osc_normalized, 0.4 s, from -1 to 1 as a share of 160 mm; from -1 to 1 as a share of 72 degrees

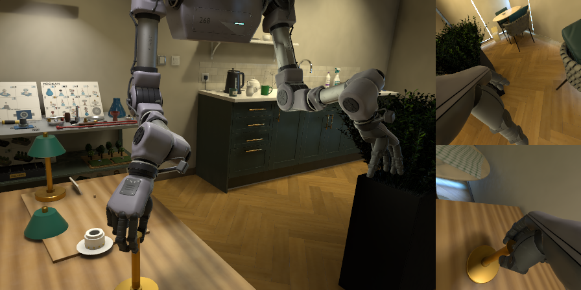R 463 -366 903, -1 -1 -100, 77 -64 0, 23, tips 15 28 124, 22 66 125, 5 65 125, -11 40 66, -27 37 59. L 534 282 1016, 19 -4 -98, 8 -100 5, 96, tips 15 12 123, 26 -105 124, 5 -106 125, -16 -106 122, -40 -102 103. Base. Camera 1093 -501 1303, -86 43 -27, 43 90 5

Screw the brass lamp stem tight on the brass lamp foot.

[-0.007, 0.007, -0.003, 0.003, -0.001, 0.541, 0.52, 0.000, 0.000, 0.000, 0.000, 0.000, 0.000, 0.000, 0.000, 0.000, 0.000, 0.000, 0.000, 0.000, 0.000, 0.000, 0.000, 0.000, 0.000, 0.000, 0.000, 0.000, -1.00, 0.000, 0.000, 0.000, 0.000, 0.000, 0.000, 0.000, 0.000, 0.000, 0.000, 0.000, 0.000, 0.000, 0.000, 0.000, 0.000, 0.000, 0.000]
